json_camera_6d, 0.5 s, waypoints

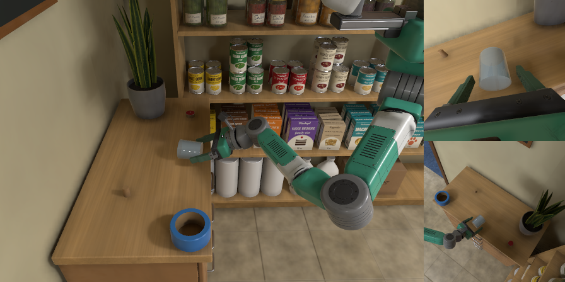R -50 31 1055, -88 26 39, 16 -60 78, 91. Base. Camera 696, -1 -80 -60
{"arm": {"position": [-0.050, 0.031, 1.055], "rotation": [-0.438, -0.757, -0.485, 0.165, -0.598, 0.784], "gripper": 0.091}, "base": [0.000, 0.000, 0.000]}

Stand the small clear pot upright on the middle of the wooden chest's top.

{"arm": {"position": [-0.079, 0.034, 1.064], "rotation": [-0.799, -0.549, -0.244, 0.172, -0.598, 0.783], "gripper": 0.091}, "base": [0.000, 0.000, 0.000]}
